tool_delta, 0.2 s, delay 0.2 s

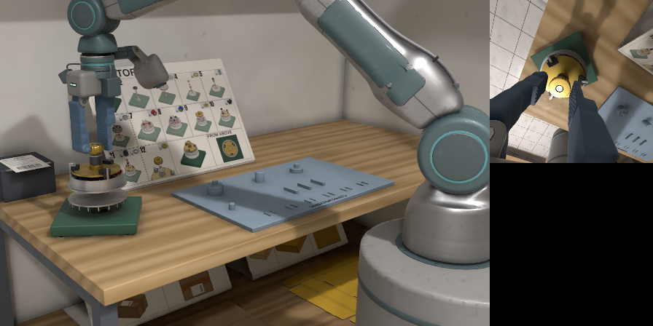R -278 303 1149, 0 100 -1, 59 1 80, 41. Base. Camera 460, 0 28 96, 100 -1 0

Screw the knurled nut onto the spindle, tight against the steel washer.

R501498501500500494460 B500500500
